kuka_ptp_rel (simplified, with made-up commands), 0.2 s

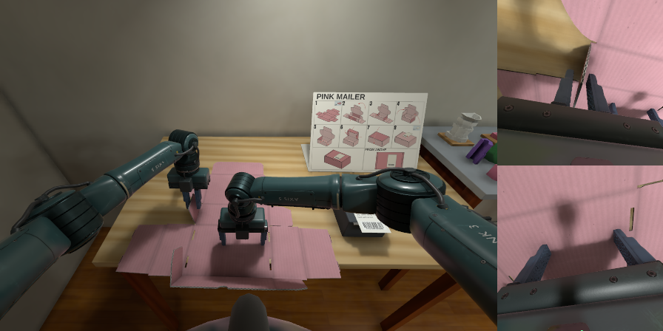R joints 72 8 -100 76 -105 74 -108, 447 15 15, 0 0 -100, 0 -100 0, 99. L joints 62 16 -62 49 -117 97 -154, 551 172 47, -20 -1 -98, -4 -100 1, 22. Torso joints 437. Base. Head 0 40. Camera 112 0 574, 77 0 -64, 0 -100 0

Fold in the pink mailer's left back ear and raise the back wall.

R: GRIP(99.9)
L: PTP_REL {A1 0.06, A2 -0.14, A3 -0.05, A4 -0.30, A5 0.02, A6 0.05, A7 -0.11}
L: GRIP(19.6)
